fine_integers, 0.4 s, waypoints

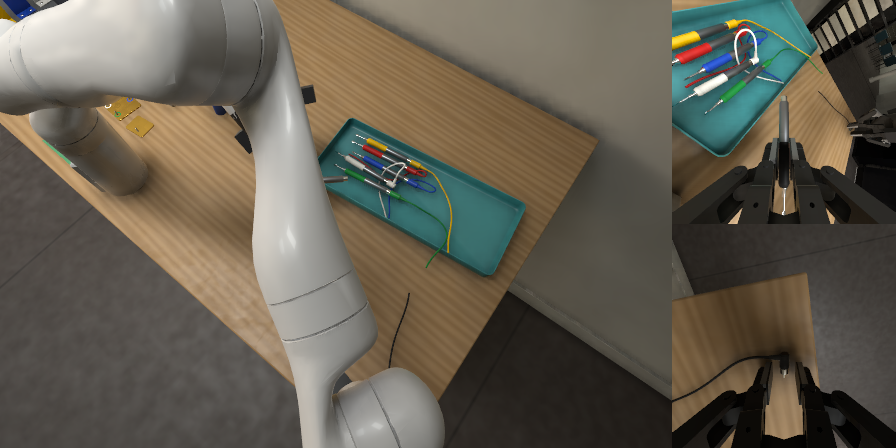R 473 -807 27, 0 0 -100, -83 -56 0, 26. L 432 -423 95, 52 -54 -66, -4 -79 62, 11. Camera 456 -775 654, 3 40 -92, 99 -12 -2
47341,-80690,2698,-27752,14644,-5,2589,43217,-42258,9511,23907,1802,6827,1072

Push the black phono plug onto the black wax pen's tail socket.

47358,-80684,2703,-27755,14641,-8,0,43217,-42258,9525,23904,1802,6829,0
